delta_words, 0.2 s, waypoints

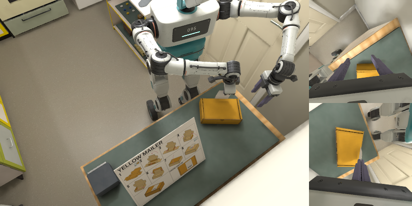R 352 966 605, 18 96 20, 4 -21 98, 0. L 543 1038 602, -11 99 -1, 11 0 -99, 85. Base. Camera 1961, -2 87 49, 100 3 0

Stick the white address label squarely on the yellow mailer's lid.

R left 4 down 15 tipaway 0 close 1 L left 1 tipaway 0
